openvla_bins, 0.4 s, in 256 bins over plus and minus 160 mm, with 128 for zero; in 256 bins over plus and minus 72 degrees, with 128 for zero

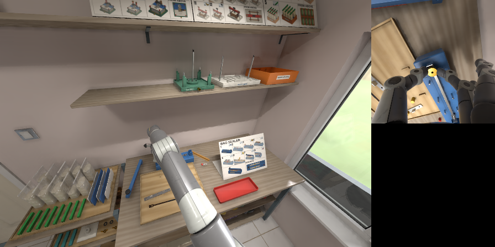R -223 295 1031, 0 85 53, 14 -53 84, 18, tips 0 -23 175, 30 105 171, 0 18 176, -30 107 171. Base. Camera 885, 0 -85 -53

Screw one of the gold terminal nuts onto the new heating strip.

127 128 129 128 118 122 34 128 115 132 128 133 125 128 148 137 128 132 126 128 128 128
